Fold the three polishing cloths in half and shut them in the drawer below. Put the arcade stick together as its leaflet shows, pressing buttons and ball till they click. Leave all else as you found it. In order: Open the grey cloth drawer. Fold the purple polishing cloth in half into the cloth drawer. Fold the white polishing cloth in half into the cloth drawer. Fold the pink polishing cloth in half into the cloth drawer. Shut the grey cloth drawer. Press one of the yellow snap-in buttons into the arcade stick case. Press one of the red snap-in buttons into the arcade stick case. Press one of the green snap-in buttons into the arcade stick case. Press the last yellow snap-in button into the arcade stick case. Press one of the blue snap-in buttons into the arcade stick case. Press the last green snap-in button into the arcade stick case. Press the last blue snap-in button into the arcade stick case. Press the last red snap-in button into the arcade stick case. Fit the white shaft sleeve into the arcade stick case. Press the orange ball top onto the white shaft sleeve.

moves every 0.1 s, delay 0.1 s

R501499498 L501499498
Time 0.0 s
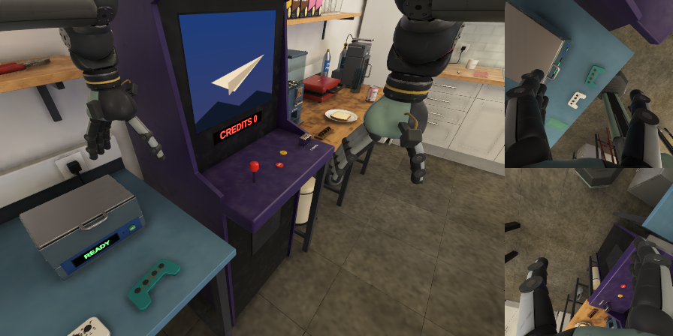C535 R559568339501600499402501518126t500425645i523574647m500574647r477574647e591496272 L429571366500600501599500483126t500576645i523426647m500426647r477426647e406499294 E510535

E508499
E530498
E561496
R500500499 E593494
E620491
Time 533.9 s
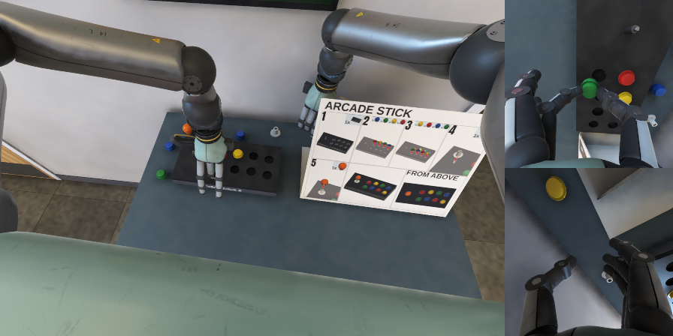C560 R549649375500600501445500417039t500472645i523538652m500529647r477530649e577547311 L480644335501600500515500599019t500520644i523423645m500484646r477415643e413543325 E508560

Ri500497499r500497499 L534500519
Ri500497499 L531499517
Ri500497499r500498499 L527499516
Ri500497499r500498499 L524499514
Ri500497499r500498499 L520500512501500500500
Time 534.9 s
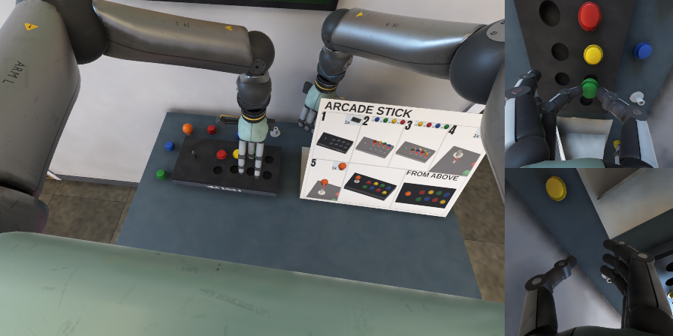C560 R549649375499600501445500417039t500472645i523529649m500529647r477525647e577547311 L502646350500600500515500599019t500520644i523423645m500484646r477415643e437546330 E508560

hold
Ri500498499
Ri500498499
Ri500498499
Ri500498499
hold
R499499498i500499499 L499499499
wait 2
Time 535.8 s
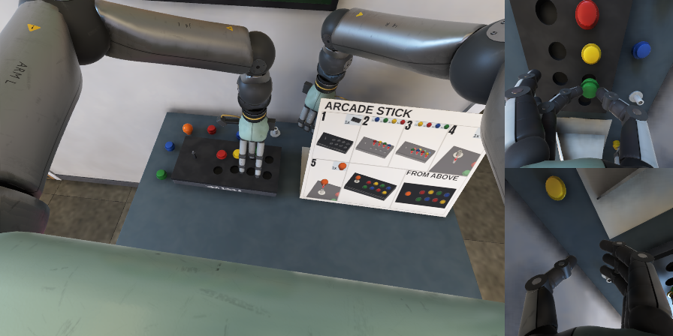C560 R549649375499600501445500417039t500472645i523525647m500529647r477525647e577547311 L502647350501600501515499599019t500520644i523423645m500484646r477415643e437546330 E508560

hold
R504499498 L499502498
R509500497 L499505498
R512500497 L500505498
R514500497 L500504498
R518499496 L500504499
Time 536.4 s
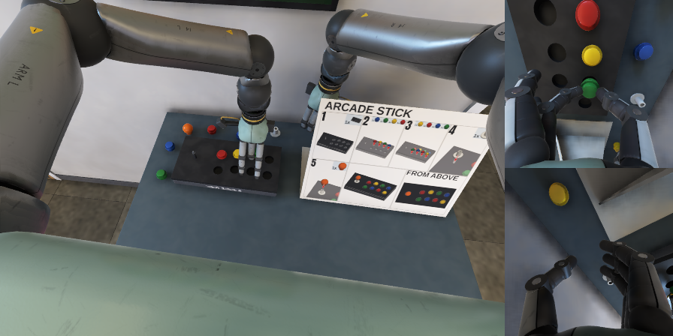C560 R553649375499600501445500417039t500472645i523525647m500529647r477525647e580547310 L501649350501600501515499599019t500520644i523423645m500484646r477415643e437547330 E508560

R520500495 L500503499
R523500495 L500502498
R524500495 L499502499
R526501495 L499502499
R526501495 L499502499
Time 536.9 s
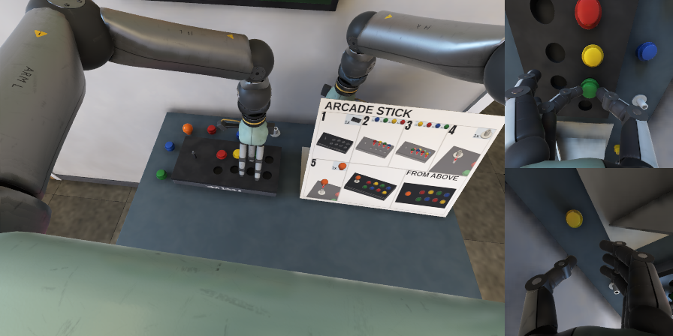C560 R565649373499600501445500417039t500472645i523525647m500529647r477525647e589547307 L501651350501600501515499599019t500520644i523423645m500484646r477415643e437548330 E508560

R525503495 L500502499
R521505495 L500502499
R515509496 L499503499
R509513497500500499500 L499503499
R504515498 L499503499
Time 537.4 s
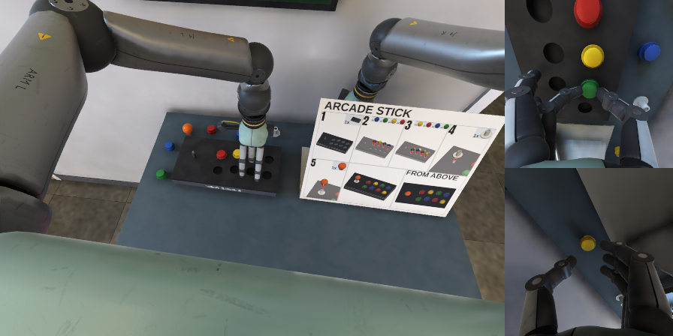C560 R576653371499600501445500417039t500472645i523525647m500529647r477525647e594549305 L501652350500600501515499599019t500520644i523423645m500484646r477415643e437549330 E508560

R501515498 L499503499
R500513498 L499503499
R499511498 L499504499
R499509499 L499505499
R499506500 L499505499
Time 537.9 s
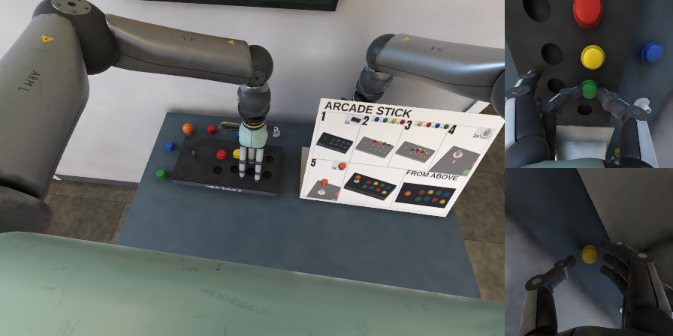C560 R577660371500600500445500417039t500472645i523525647m500529647r477525647e593553306 L501653350501600501515499599018t500520644i523423645m500484646r477415642e437550330 E508560

L499506499
hold
L499506499
hold
hold
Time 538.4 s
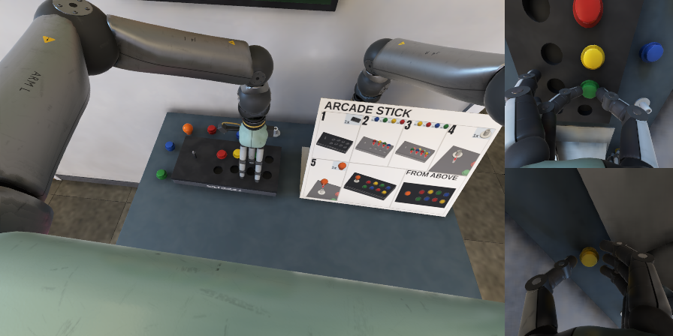C560 R577662371500600501445501417039t500472645i523525647m500529647r477525647e592554307 L501654351501600500515500599018t500520644i523423645m500484646r477415642e438550331 E508560

R500500499
hold
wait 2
R498500500 L499504499
R497501501 L499502499
L499501499
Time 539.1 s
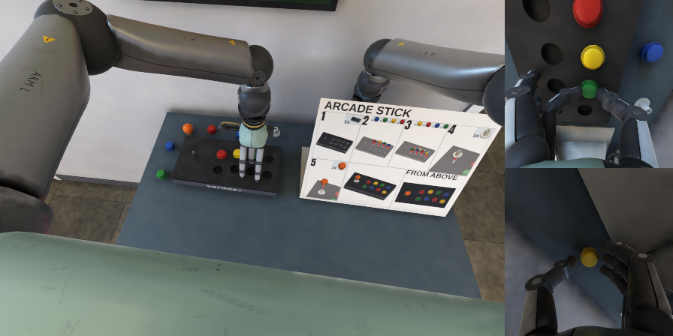C560 R576663372500600501445500417039t500472645i523525647m500529647r477525647e592555307 L501654350500600500515500599018t500520644i523423645m500484646r477415642e438550330 E508560

L499499499
hold
L499498499
hold
hold
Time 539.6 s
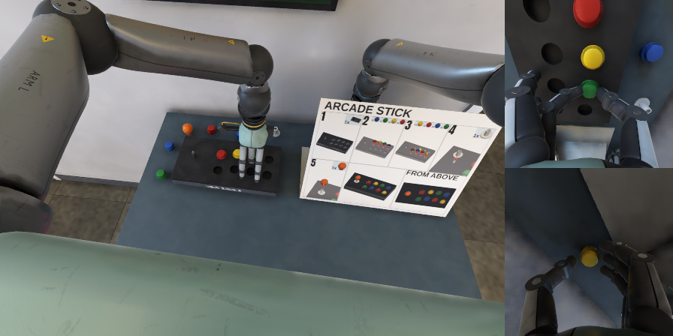C560 R576663371500600500445500417039t500472645i523525647m500529647r477525647e591555306 L501653350500600500515500599019t500520644i523423645m500484646r477415642e437550330 E508560

hold
hold
R499498498
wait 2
R499499498
hold
Rt500507500m500495500
Rt500504502m500497501
Rt500505502m500497501
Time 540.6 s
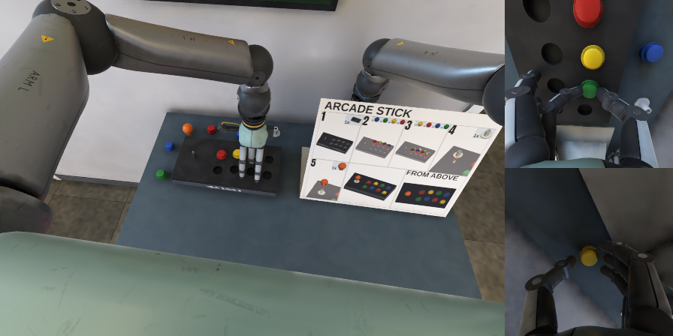C560 R576663371500600501445500417037t500473645i523525647m500528647r477525647e591554306 L501653350501600500515500599019t500520644i523423645m500484646r477415642e437550330 E508560

Rt500506501m500497501
Rt500508500m500497501
Rt500509499m500497501
Rt500509499m500497501
Rt500510498
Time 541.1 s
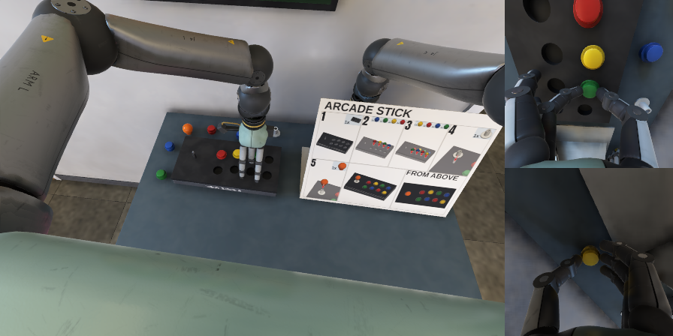C560 R576662371500600501445501417027t500481647i523525647m500525649r477525647e591554306 L501653350500600500515500599019t500520644i523423645m500484646r477415642e437550330 E508560

Rt500511497
Rt500512496m500495500
Rt500512495
Rt500513495
hold
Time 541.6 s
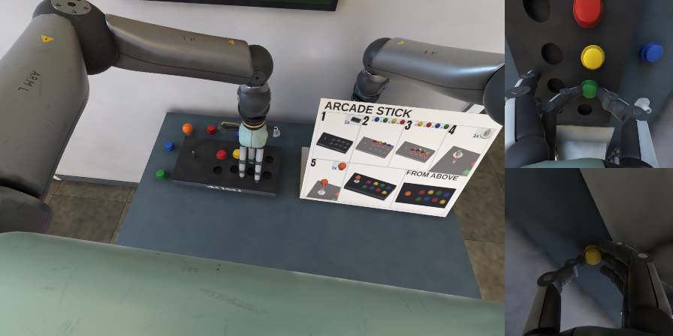C560 R576662371500600501445501417022t500489645i523525647m500529651r477525647e591554306 L501653350501600500515500599019t500520644i523423645m500484646r477414642e437550330 E508560

Rt500494500m500497499
Rt500496499m500491499
Rt500496499
Rt500496498m500493499
Rt500496499m500494499
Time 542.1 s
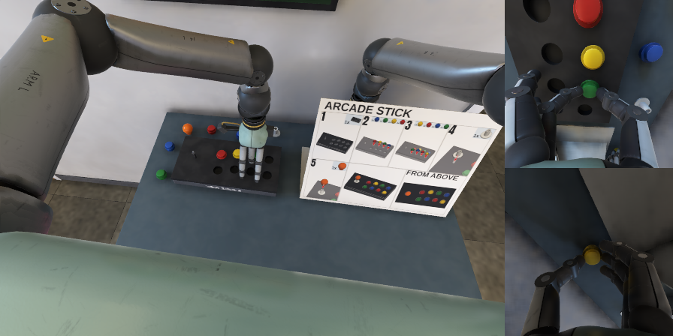C560 R576662371500600500445500417024t500485644i523525647m500527650r477525647e591554306 L501653350501600500515500599019t500520644i523423645m500484646r477414642e437550330 E508560

Rt500495499m500494499
Rt500493500m500494499
hold
hold
Rt500504502m500496499
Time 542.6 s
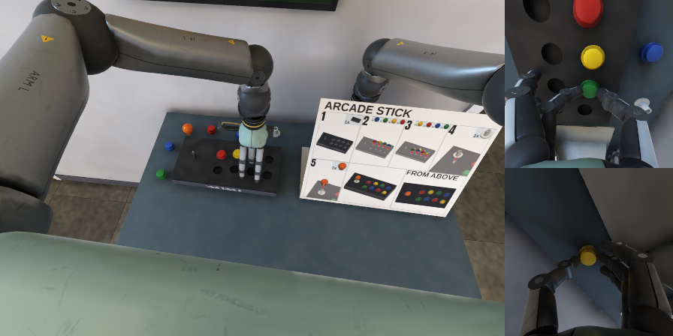C560 R576662371500600500445500417026t500477644i523525647m500521649r477525647e591554306 L501653350500600500515500599019t500520644i523423645m500484646r477414642e437550330 E508560

Rt500504502m500496499
Rm500495499
Rt500506501m500494499
Rt500508499m500494498 Lt500491497m500514495r500498499
Rt500509498m500494498 Lt500497499m500505498r500499500
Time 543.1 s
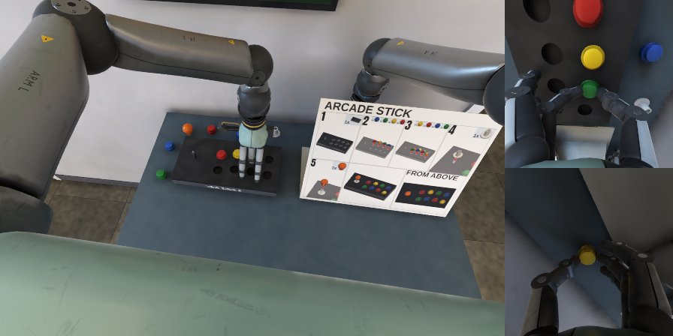C560 R576662371500600501445501417023t500479646i523525647m500520649r477525647e591554306 L501653350501600500515500599019t500520644i523423645m500484646r477414642e437550330 E508560

R499500497t500510497m500493498 Lt500501500m500499500
R499500497t500509496
Lt500501500m500499500
Lm500499500
Lt500503500i500497499m500496500r500497498
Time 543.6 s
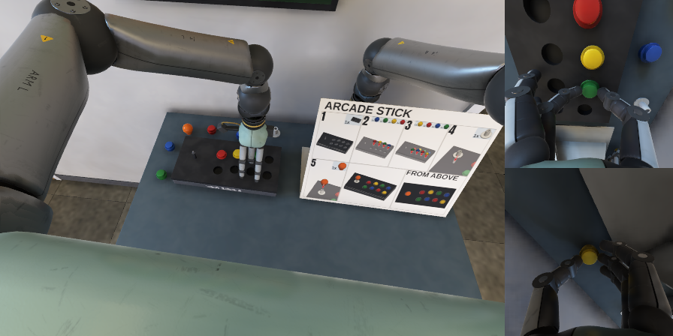C560 R576662371500600501445501417022t500482645i523525647m500521649r477525647e592554306 L501653350500600501515499599023t500522645i523423645m500482646r477415643e437550330 E508560

Lt500507500i500490495m500492500r500493495
Lt500507500i500486492r500487491
Lt500504500i500486492r500490493
Lt500501500i500487491r500486489
Li500489492r500491493
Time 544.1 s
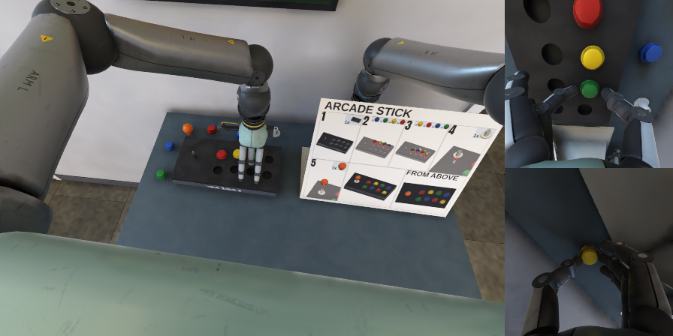C560 R576662371500600501445501417022t500482645i523525647m500521649r477525647e592554306 L501653350500600501515499599037t500528645i523406636m500474646r477406636e437550330 E508560

Li500492494r500493494
Li500495496
R499499498 L500498499r500497497e504497501
L500494499r500498498
R499499498 L500489499
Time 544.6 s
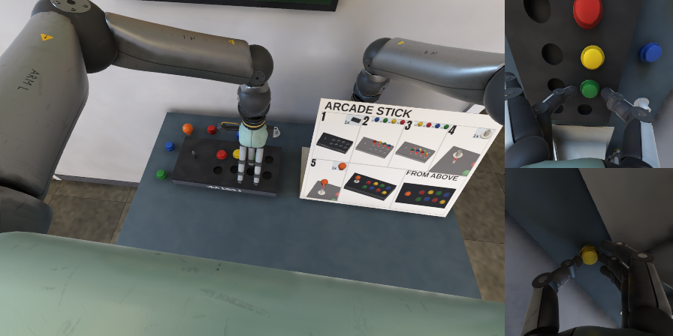C560 R576662371500600501445501417020t500483645i523525647m500521649r477525647e592554306 L501653350500600501515499599037t500528645i523398630m500474646r477398630e437549330 E508560

R500499498 L499486499500499500500
R500498498 L499485501500498500500
R500497498 L498490503500494500500
L497494506500490500500
L496496508500487500500
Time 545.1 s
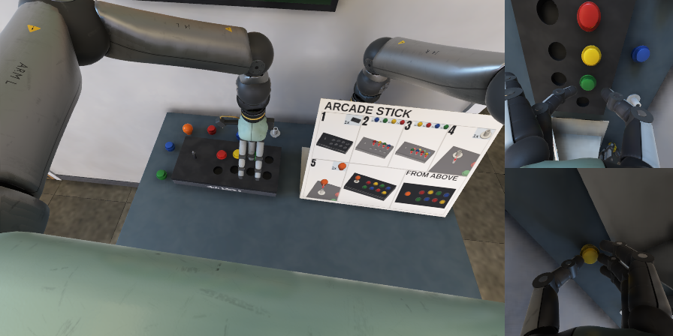C560 R576662371500600500445500417019t500483644i523525647m500520649r477525647e592554306 L501647351500600501508499600037t500528645i523398630m500474646r477397629e436546330 E508560

R499498499 L496497509500484500500
L496497510500483501500e504498501
Re494499503 L495497511500483501500e506492499
L495496511500482500500e503496500
L495496511501482500500e502501500
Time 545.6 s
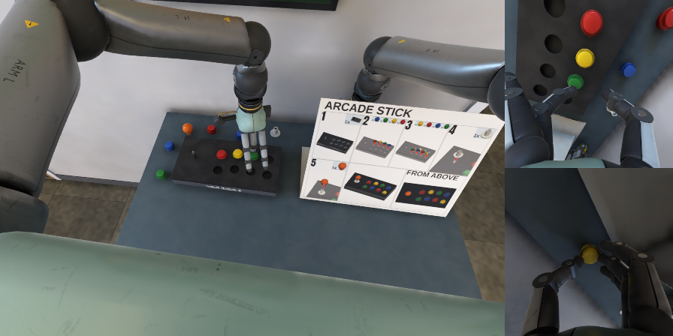C560 R576661371500600500445500417019t500483644i523525647m500520649r477525647e592553306 L499645357500600500478500598037t500528645i523398630m500474646r477397629e437544330 E508560

L495497510501482500500e502503500
L496497510500482500500e502502501
L495498511500482500500e505500500
L495499511500482500500e506497500
R500498499 L495500510500482500500e506501500
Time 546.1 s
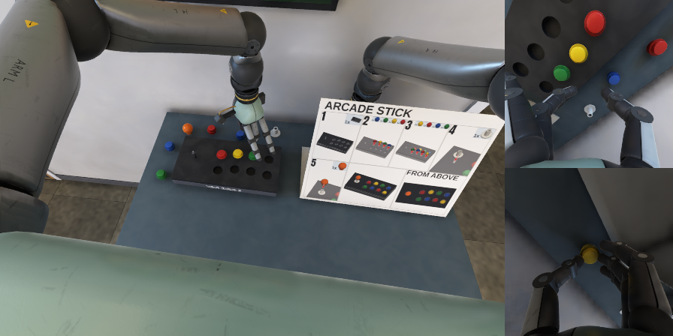C560 R576661371500600501445501417019t500483644i523525647m500520649r477525647e592552306 L496644364500600500442500582037t500528645i523398630m500474646r477397629e437543330 E508560

L495502510501482500500e505504500
L494504510501482500500e504508500
L494503510500482500500e504509501
L494503510500482500500
L494504509500483500500
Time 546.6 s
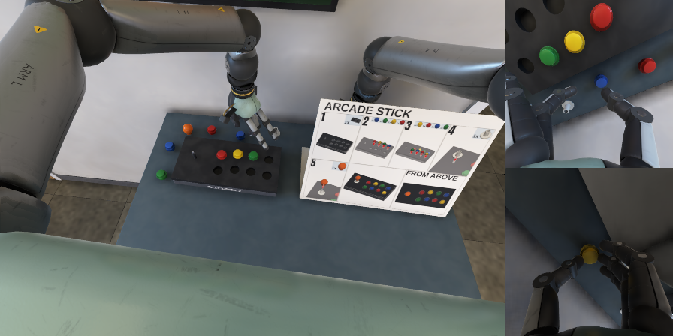C560 R576661371500600500445500417019t500483644i523525647m500520649r477525647e592553306 L494646370500600500420500560037t500528645i523398630m500474646r477397629e438546330 E508560

L495503509500483500500
L495503509501482500500
L495503509501483500500
L495505508500485500500e509504500
L497512505500490500500e512504501
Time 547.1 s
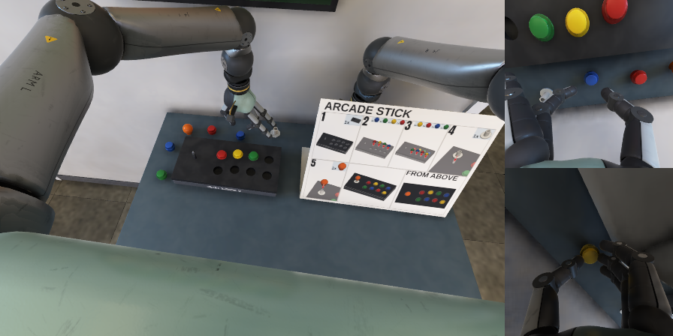C560 R576661371500600501445500417019t500483644i523525647m500520649r477525647e592553306 L491649376500600500405500531037t500528645i523398630m500474646r477397629e439550330 E508560

L498517502501495500500e511508501
L498521500e509513500
L499520499
L500517498500500500500
L500509499
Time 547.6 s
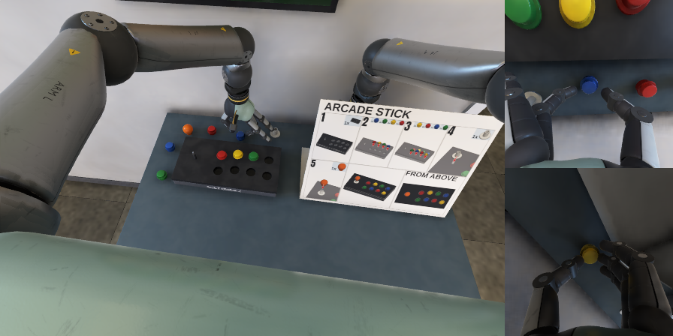C560 R576662371500600500445500417019t500484644i523525647m500520649r477525647e591553306 L491660377500600500403499524037t500528645i523398630m500474646r477397629e443555330 E508560

L499505498
hold
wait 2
Lt500499500m500501500
L499499498t500495500m500505500
hold
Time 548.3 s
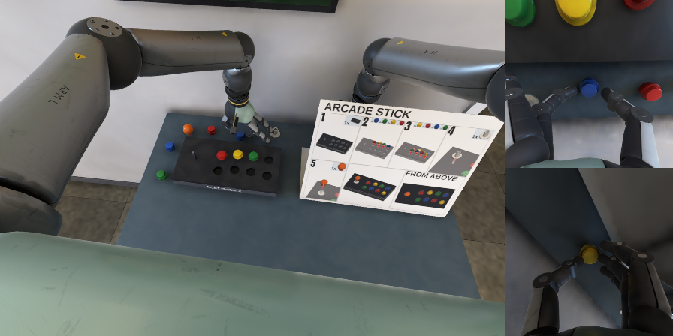C560 R576662371500600501445500417019t500484644i523525647m500520649r477525647e592553306 L490662377500600500403499524036t500528645i523398630m500474646r477397629e443557329 E508560

Lm500505500
Lt500496500m500505500
Lt500496500m500504500
Lt500496500m500505500
Lt500496500m500505500
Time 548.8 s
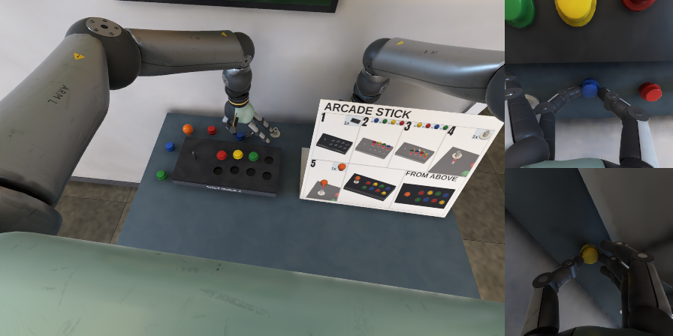C560 R576662371500600501445500417019t500484644i523525647m500520649r477525647e591553306 L490662377500600500403499524022t500522645i523398630m500482647r477397629e443557329 E508560

Lt500498500m500504499
Lt500494498i500502501m500511496r500504504
Lt500489496i500505504m500517493r500506505
Lt500488495i500508506m500518492r500506505
L499500498t500487495i500506505m500519492r500506505
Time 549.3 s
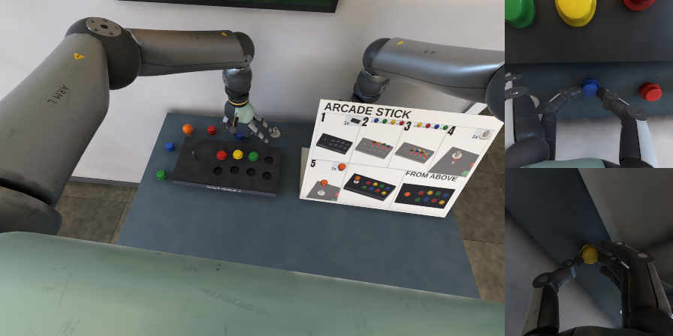C560 R576662371500600501445500417019t500484644i523525647m500520649r477525647e591553306 L490662377500600500403500524019t500520645i523404635m500484646r477402633e443557330 E508560

L498500498i500504503r500506505
Lt500488496r500507505
Li500501501r500506504
hold
Lr500505503
L499497499
